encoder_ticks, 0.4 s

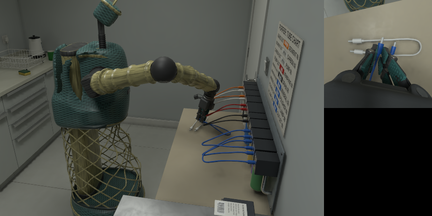R joints 116 31 54 106 -56 -64 -91, 670 -60 890, -22 14 -97, 54 84 0, 13. Torso joints 586. Base. Camera 672 -1686 1688, -14 90 -41, 99 15 0
3363,2404,2663,3250,1405,1321,1009,13,586,0,0,2048

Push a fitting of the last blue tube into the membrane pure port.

3442,2425,2692,3249,1470,1254,1034,0,586,0,0,2048
